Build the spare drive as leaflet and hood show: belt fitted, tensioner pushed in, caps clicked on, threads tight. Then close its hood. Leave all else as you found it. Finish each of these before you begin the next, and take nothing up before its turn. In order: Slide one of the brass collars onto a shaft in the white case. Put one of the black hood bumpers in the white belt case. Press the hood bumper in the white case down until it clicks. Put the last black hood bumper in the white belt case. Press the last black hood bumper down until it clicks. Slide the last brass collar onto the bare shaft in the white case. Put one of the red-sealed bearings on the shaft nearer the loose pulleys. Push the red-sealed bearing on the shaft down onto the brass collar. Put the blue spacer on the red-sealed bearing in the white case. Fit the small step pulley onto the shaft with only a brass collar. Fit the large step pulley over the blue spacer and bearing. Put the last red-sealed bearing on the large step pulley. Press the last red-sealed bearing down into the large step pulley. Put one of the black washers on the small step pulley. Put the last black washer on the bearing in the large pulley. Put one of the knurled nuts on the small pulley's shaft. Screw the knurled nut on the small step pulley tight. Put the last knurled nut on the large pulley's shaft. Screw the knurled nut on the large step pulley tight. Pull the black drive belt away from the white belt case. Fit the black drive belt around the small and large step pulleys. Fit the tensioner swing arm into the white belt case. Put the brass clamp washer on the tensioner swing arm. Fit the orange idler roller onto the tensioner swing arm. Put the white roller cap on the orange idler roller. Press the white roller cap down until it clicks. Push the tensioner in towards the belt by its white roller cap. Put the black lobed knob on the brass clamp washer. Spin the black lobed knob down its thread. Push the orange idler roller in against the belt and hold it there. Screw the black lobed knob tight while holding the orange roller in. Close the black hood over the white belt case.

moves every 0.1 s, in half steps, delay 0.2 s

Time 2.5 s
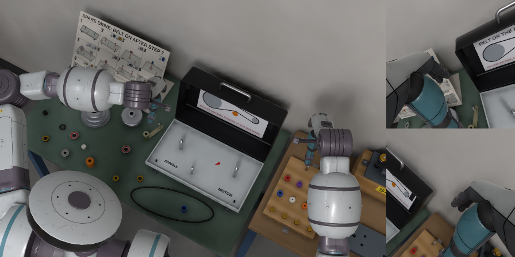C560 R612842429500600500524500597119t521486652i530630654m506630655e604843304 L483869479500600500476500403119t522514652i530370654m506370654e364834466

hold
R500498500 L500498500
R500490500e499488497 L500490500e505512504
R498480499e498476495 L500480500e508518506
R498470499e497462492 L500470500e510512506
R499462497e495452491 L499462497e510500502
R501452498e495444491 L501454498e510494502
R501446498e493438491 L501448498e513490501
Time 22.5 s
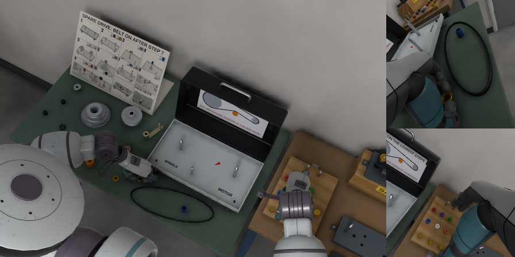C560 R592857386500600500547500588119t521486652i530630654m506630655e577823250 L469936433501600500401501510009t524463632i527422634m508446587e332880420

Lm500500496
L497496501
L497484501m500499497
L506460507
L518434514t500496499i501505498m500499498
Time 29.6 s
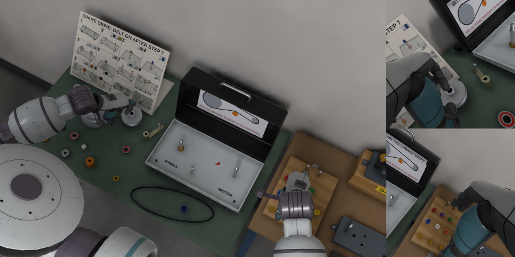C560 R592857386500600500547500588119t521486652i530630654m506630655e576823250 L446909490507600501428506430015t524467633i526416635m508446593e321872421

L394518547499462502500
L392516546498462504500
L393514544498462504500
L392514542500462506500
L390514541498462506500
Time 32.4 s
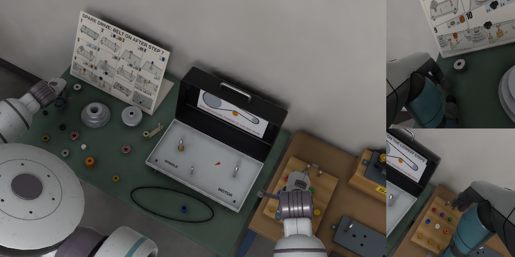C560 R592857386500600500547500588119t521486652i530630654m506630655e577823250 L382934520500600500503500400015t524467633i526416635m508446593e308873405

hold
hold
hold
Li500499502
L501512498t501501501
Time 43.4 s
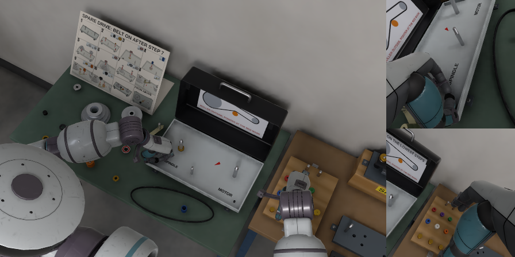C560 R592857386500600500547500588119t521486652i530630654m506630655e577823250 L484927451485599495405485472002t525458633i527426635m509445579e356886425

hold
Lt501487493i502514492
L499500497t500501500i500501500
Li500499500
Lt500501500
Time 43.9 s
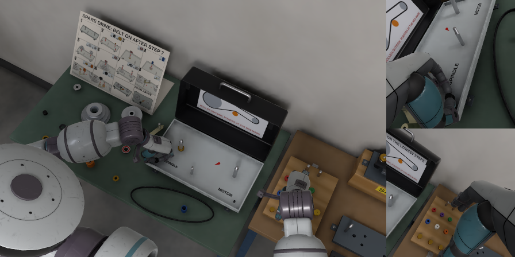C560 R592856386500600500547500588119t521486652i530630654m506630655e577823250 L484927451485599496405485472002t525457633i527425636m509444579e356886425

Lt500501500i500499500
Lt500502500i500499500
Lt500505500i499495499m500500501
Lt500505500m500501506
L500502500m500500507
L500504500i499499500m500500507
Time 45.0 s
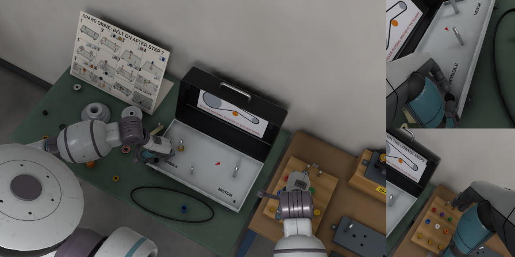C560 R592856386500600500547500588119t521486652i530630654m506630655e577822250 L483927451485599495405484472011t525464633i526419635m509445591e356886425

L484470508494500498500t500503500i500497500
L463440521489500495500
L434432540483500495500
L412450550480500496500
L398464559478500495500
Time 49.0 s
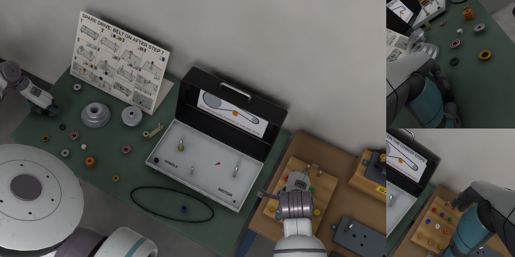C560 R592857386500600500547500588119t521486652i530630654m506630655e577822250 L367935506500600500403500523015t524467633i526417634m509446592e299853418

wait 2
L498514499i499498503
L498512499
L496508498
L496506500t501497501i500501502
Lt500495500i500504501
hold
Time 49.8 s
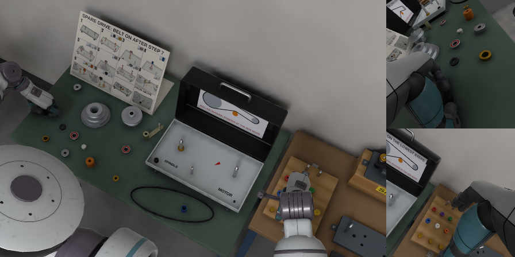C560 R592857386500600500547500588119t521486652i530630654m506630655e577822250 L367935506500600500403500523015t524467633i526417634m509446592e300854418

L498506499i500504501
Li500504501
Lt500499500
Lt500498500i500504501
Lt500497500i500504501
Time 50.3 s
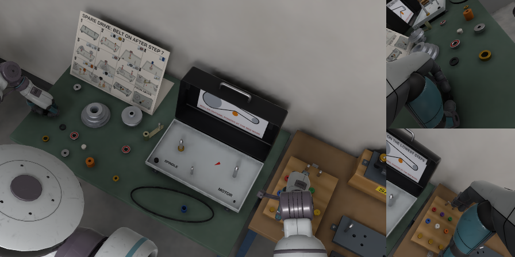C560 R592857386500600500547500588119t521486652i530630654m506630655e577822250 L367935506500600500403500523008t524462633i526422634m509446592e300853417

Lt500496500
Lt500500499i500499500
Lt501497498i501502499m500500498
Lt501495497i501505498m500501496
hold
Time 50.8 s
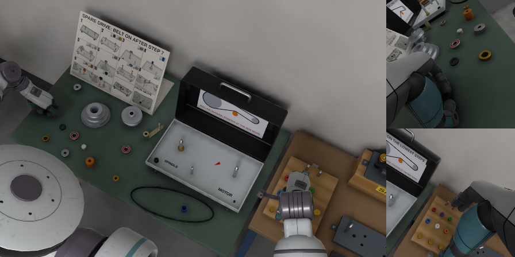C560 R592857386500600500547500588119t521486652i530630654m506630655e577822250 L367935506500600500403500523004t524460633i527426635m509446592e300853417

Lt501494499i501506499m500500496
Lm500500496
Lm500500496
Lm500500496
L498504499i500506498m500500496
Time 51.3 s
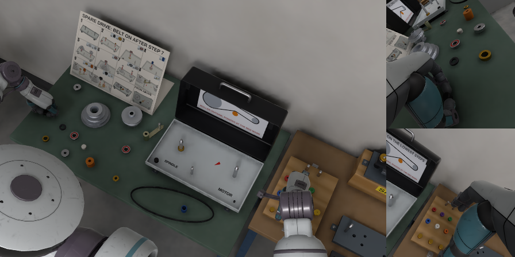C560 R592857386500600500547500588119t521486652i530630654m506630655e577822250 L367935506500600500403500523003t524459633i527426634m509446587e300853417

L499488497499500502500
L503468497497496503500m500499497
L522438494493490506500t500495498
L543422485491482507500t500497499i500503498m500499498
L566418476488478508500t500498499m500499499
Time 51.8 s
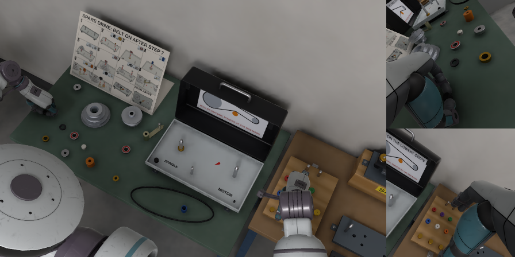C560 R592857386500600500547500588119t521486652i530630654m506630655e577823250 L367933505499600499402499522003t524459633i527426635m509446581e298852417

L583428467485476509500t501497499i501504498
L593438465484476508500e505488519
L597448464484476506500t501495498i501505498e513496521
L600454461485476505500i501506498
L602454462488476504500t501494497i501506497m500500499
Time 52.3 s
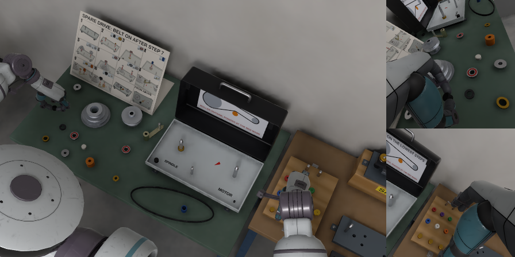C560 R592856386500600500547500588119t521486652i530630654m506630655e577822250 L383914498492599488400493504004t524460633i527426635m509444579e296845420

L602462458486476503500t501494498
L602466458486476503500t501493498i501507497
L604468459488476502500
L603470460488474502500
L606472459491474501500
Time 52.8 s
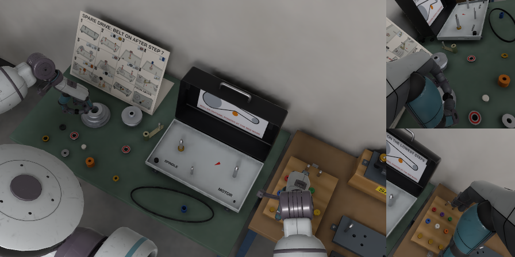C560 R592857386500600500547500588119t521486652i530630654m506630655e577822250 L408903487492596475402487484004t524459633i527427635m509444578e303849426

L606474459491474501500
L605476457492474499500
L606476457494474500500
L606480457496474500500
L606484457496474498500
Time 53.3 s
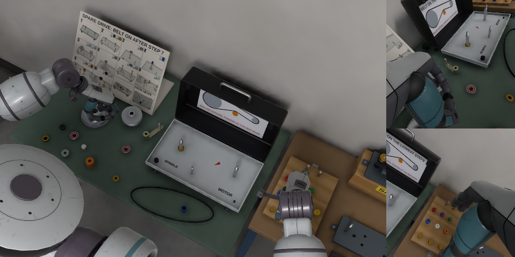C560 R592857386500600500547500588119t521486652i530630654m506630655e577822250 L432897478496594466407484466003t524459633i527427635m509445578e316858431

L606488457496472498500
L607490456498472499500
L607494456501472498500
L608498454503472499500
L606506453504472502500
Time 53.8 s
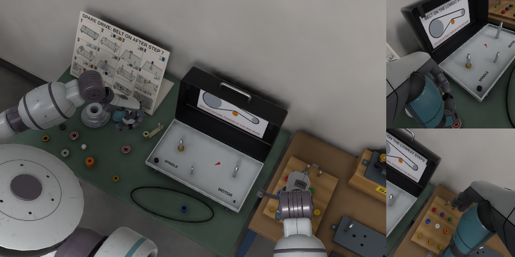C560 R592857386500600499547500588119t521486652i530630654m506630655e577822250 L459893466504592462418482446003t524459633i527427635m509445578e334868434

L605510450506470502500
L604516448507470503500
L604520443508470501500
L602522443509470504500
L601526440508470506500
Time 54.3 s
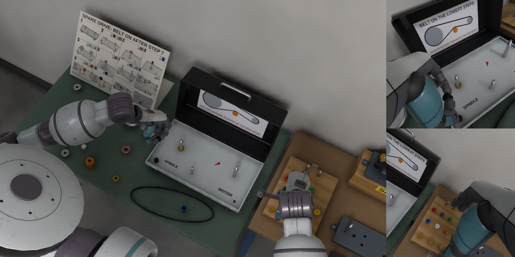C560 R592857386500600499547500588119t521486652i530630654m506630655e577822250 L487893455513593466434483427003t524459633i527427635m509445578e359880432

L599526439510470506500
L598528437510470506500
L598530437511470509500
L598532437511468511500e627514455
L597532434512468512500e628506453
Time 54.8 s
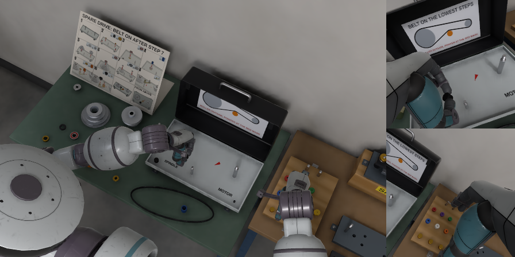C560 R592857386500600499547500588119t521486652i530630654m506630655e577822250 L512899440517596477457486411003t524459633i527427635m509445578e388890423

L595536433512468514500e628500447
L595538433510470513500e628482458
L595540433509470515500e627456486
L593544437509468515500e630436500
L587550441509468515500e630428495
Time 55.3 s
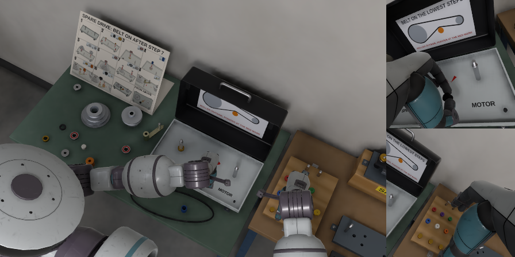C560 R592857386500600499547500588119t521486652i530630654m506630655e577822250 L539908423512599491487492401003t524459633i527427635m509445578e420891411

L569554453507472514500e609436487
L549552464504478510500e584448485
L525534482501488507500e547470491
L509512495499496502500e517488496
Le499498502
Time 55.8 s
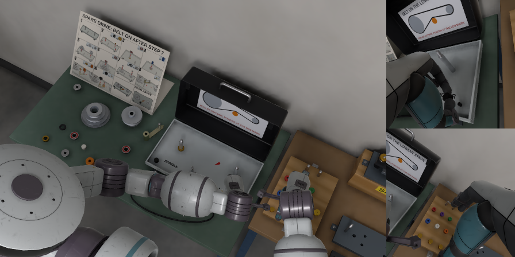C560 R592857386500600499548500588119t521486652i530630654m506630655e577822250 L557919411502600500511500401003t524459633i527427635m509445578e449875408

Lt500496499i501505497
Lt500498500i501504498m500500501
L500504500498500499500m500500502
L499508502492500499500e494498510
L498514504488500497500t500497499m500500502e493496517
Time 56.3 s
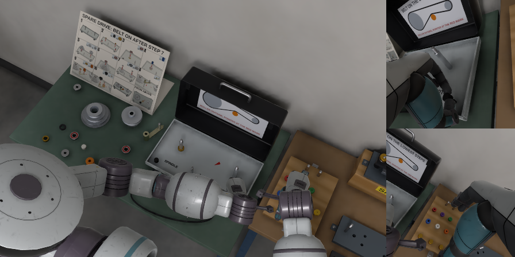C560 R592857386500600500547500588119t521486652i530630654m506630655e577823250 L559922409500600500515500401004t524460633i527427635m509445578e451874408

L498514506488500497500e492494518
L498516504490500498500e496494516
L499514502e498490514
L500512500e501492509
Le500496504
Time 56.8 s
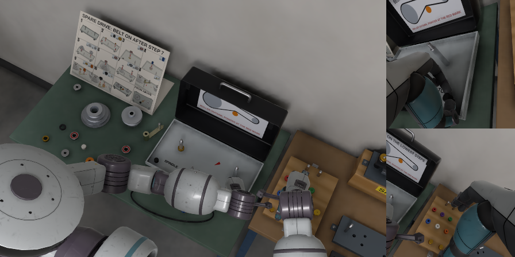C560 R592857386500600500547500588119t521486652i530630654m506630655e577823250 L558925410501600492515492401004t524460634i527427635m509445581e450873411

hold
Lt501496499m500500499
Lt501495498i501505497
Lt501496499i501504498
L500504500t500499500i500501500
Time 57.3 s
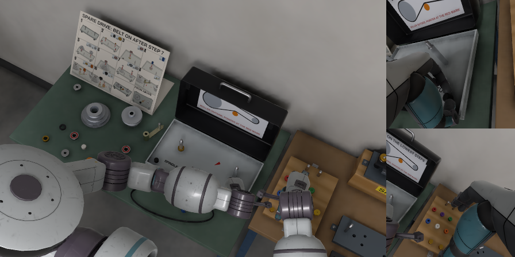C560 R592857386500600500547500588119t521486652i530630654m506630655e577822250 L559927409502600491515491402004t524460633i527427635m509445581e450871412

Lt500501500i500499500m500500501
hold
Lt500502500
Lt500502501i500499500
Lt500505501i499497500
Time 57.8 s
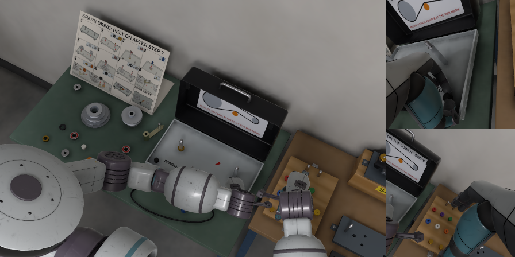C560 R592857386500600500547500588119t521486652i530630654m506630655e577823250 L559927409502600491515491402005t524460633i527425635m509445581e450871412

Lt500506501i499495499
Lt500507501i499497499
Lt500507502i500499500
hold
L499504497497500501500t500505502
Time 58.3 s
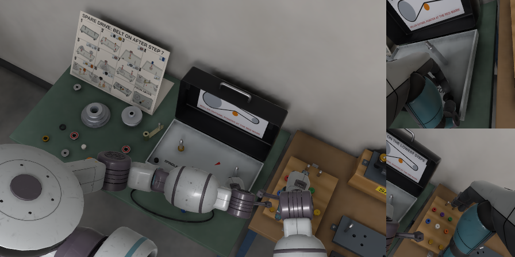C560 R592857386500600500547500588119t521486652i530630654m506630655e577823250 L559927410502600491515491402010t524463632i526421634m509445581e450871412

L500502496494500500500e499494513
L500502496492500499500e499490519
L499502497492500499500e499488519
Lt499503501
hold
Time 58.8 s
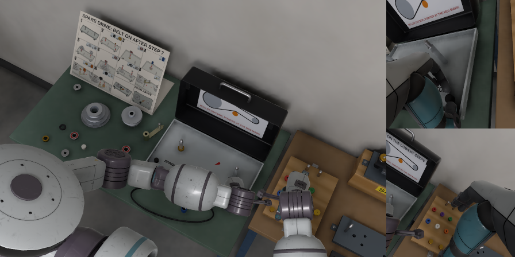C560 R592857386500600500547500588119t521486652i530630654m506630655e577823250 L559926409502599488515488402013t525466633i526421635m509445581e449870415

hold
L502502496500502500500t499499500i500503500m500501512
L501502498t499497500i500504500
Lt500496500i500504500
Lt500496500i501504500
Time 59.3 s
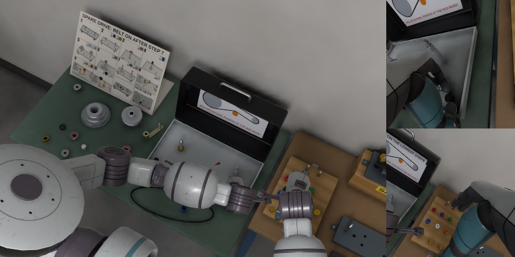C560 R592857386500600500547500588119t521486652i530630654m506630655e577823250 L559927409502599485515484402013t524467633i526422635m509445584e449869416

Lt500496500i501505500
Lt500497500i500499500
Lt500496500
Lt501491496i502509495m500500498
Lt502482491i504520489m500501496
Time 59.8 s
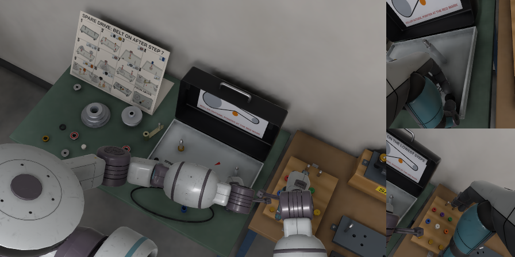C560 R592857386500600500547500588119t521486652i530630654m506630655e577823250 L559927409502599485514484402005t524462633i527427636m509446593e449869416

Lt503476486i505527483
L501506498m500500496
L501514498t503475487i506528482m500500496e503496503
L501524498m500500496e503492508
L501530498m500500496e503492508
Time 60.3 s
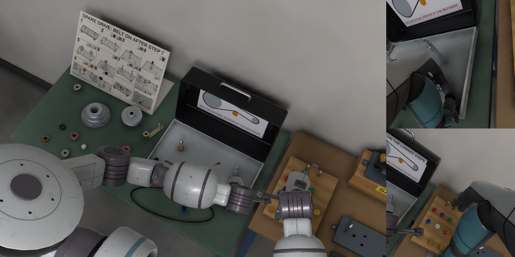C560 R592857386500600500547500588119t521486652i530630654m506630655e577823250 L559927409503599485514485402002t524459632i527427636m509446589e449869416

L501536498e504494506
L501538498t504475486i506527483m500500496e502496505
L502538496e503500503
Lm500500497e502504496
Lm500499498
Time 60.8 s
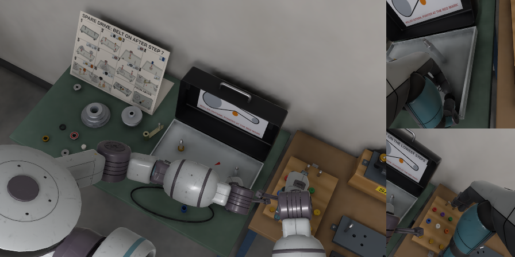C560 R591857386500600500547500588119t521486652i530630654m506630655e577822250 L559927409504599485514485402003t524460632i527427634m509446582e450866419

hold
Lm500498498
L502534496
L502520496e507494505
L502506496e510476517
L502498496e511470520
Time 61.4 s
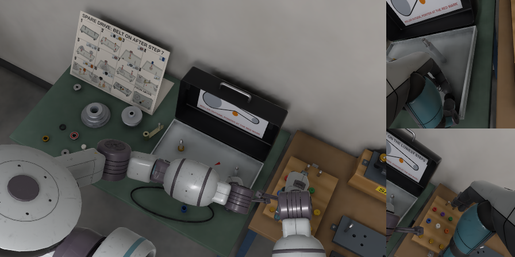C560 R591857386500600499547500588119t521486652i530630654m506630655e577822250 L559927409503599484514484402004t524460631i527427634m509444579e450865420

L502492496e509474515
Le506484507
Li506527481
hold
hold
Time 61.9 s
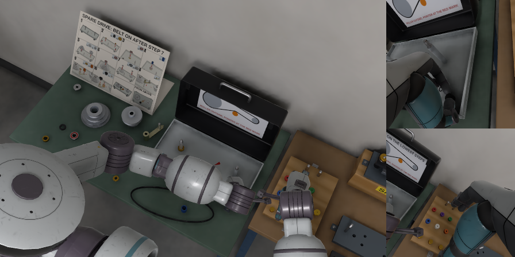C560 R592856386500600500547500588119t521486652i530630654m506630655e577823250 L559926409502599485514485402003t524458632i527427637m509444578e452860424

L501508498
L501512498
hold
hold
hold
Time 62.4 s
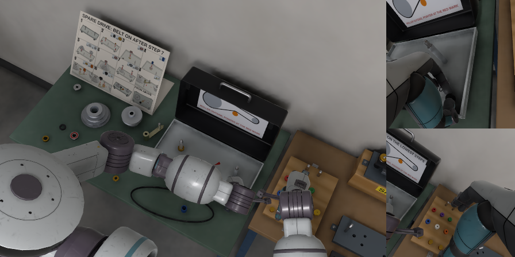C560 R592856386500600500547500588119t521486652i530630654m506630655e577823250 L558926409503599485514485402003t524458632i527427637m509444578e452859424

Lt503481491i504522486
Lt501493497i501508496
Lt500501500i499500500
Li499499500
L501510498t500501500
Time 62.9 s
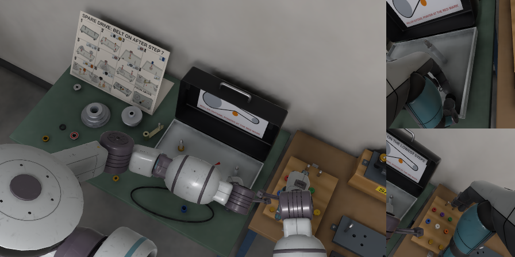C560 R592856386500600500547500588119t521486652i530630654m506630655e577823250 L558926409503599485514485402003t524459632i527427636m509444578e452859424

Lt500501500i500498500
Lt500503500i500497500
Lt501507501i500492499m500501504
Lt501508502m500501507
Li499494499m500500507
